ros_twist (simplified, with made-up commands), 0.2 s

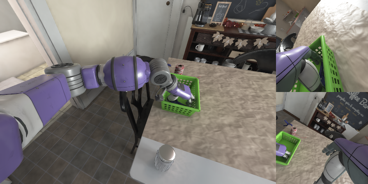R 520 -117 319, 0 0 -100, 100 0 0, 96, tips 15 -12 123, 21 106 124, 4 106 125, -13 107 122. L 601 72 22, 21 9 -97, -47 88 -2, 88, tips 15 4 124, 23 -100 126, 7 -98 125, -10 -40 66. Camera 211 43 435, 61 38 -70, 52 -85 0

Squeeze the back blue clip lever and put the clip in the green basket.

right_twist: {linear: {x: 0.000, y: 0.000, z: 0.000}, angular: {x: 0.00, y: 0.00, z: 0.00}}
right_gripper: {position: 0.096}
right_thumb: {thumb_x: 0.000, thumb_y: 0.000, thumb_z: 0.000}
right_index: {index_x: 0.000, index_y: 0.000, index_z: 0.000}
right_middle: {middle_x: 0.000, middle_y: 0.000, middle_z: 0.000}
right_ring: {ring_x: 0.000, ring_y: 0.000, ring_z: 0.000}
left_twist: {linear: {x: 0.000, y: 0.000, z: 0.000}, angular: {x: 0.00, y: 0.00, z: 0.00}}
left_gripper: {position: 0.087}
left_thumb: {thumb_x: 0.000, thumb_y: 0.000, thumb_z: 0.000}
left_index: {index_x: -0.001, index_y: 0.005, index_z: -0.001}
left_middle: {middle_x: 0.000, middle_y: 0.000, middle_z: 0.000}
left_ring: {ring_x: 0.000, ring_y: 0.000, ring_z: 0.000}
